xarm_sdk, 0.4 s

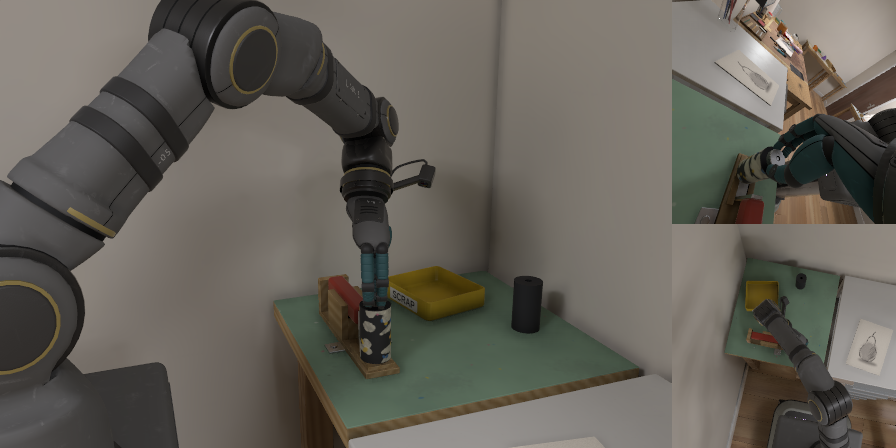R 423 176 97, 0 0 -100, -40 -92 0, 19, tips 12 24 104, 20 55 106, 6 55 105. Base. Camera 166 -474 388, 30 91 -28, 95 -31 -2
arm.set_servo_cartesian([423.5, 176.3, 97.4, 180.0, 0.2, -23.7])
arm.set_gripper_position(197)
arm.move_thumb(12.5, 23.8, 104.2)
arm.move_index(19.9, 54.9, 105.6)
arm.move_middle(5.5, 55.2, 105.1)
base.move(0.0, 0.0, 0.0)

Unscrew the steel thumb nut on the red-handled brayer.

arm.set_servo_cartesian([422.8, 176.1, 97.7, 180.1, -0.2, 19.5])
arm.set_gripper_position(36)
arm.move_thumb(13.6, 33.5, 101.8)
arm.move_index(18.9, 49.0, 103.6)
arm.move_middle(5.5, 50.3, 103.9)
